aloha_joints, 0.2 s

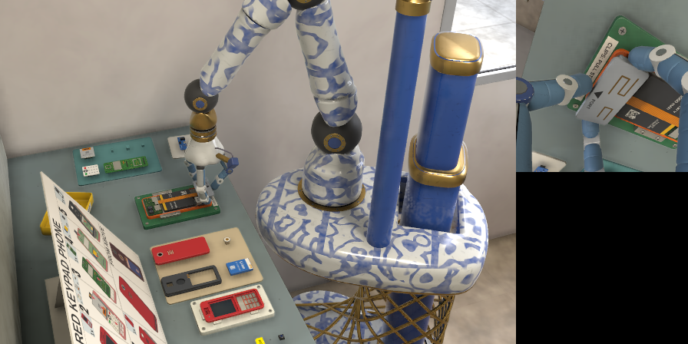R joints -2 9 8 138 -2 34 -20, 353 50 36, 0 0 -100, 85 52 0, 52, tips 0 -18 140, 41 10 145, -41 9 145. Torso joints 449. Base. Camera -25 1241 1000, 17 -79 -59, -98 -21 0
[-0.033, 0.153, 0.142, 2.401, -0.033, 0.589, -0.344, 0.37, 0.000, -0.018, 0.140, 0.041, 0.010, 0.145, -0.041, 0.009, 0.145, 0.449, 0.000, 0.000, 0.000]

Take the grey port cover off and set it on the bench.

[-0.033, 0.149, 0.142, 2.399, -0.032, 0.596, -0.345, 0.26, 0.000, -0.018, 0.140, 0.005, 0.003, 0.132, -0.004, 0.003, 0.132, 0.449, 0.000, 0.000, 0.000]
